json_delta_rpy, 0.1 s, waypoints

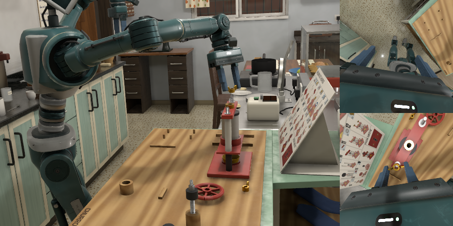R 529 -424 1145, 5 -29 -96, -99 -15 -1, 41. L 316 157 1295, 0 0 -100, 0 -100 0, 110. Base. Camera -120 -1615 1442, 33 91 -27, 93 -35 -6

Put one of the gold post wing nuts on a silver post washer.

{"right": {"position": {"x": -0.3, "y": 0.4, "z": -2.6}, "rotation": {"roll": 0.0, "pitch": -0.1, "yaw": 0.4}, "grip": 0.27}, "left": {"position": {"x": 0.0, "y": 0.3, "z": -0.5}}, "base": {"forward": 0.2, "left": 0.3, "turn_left": 0.0}}
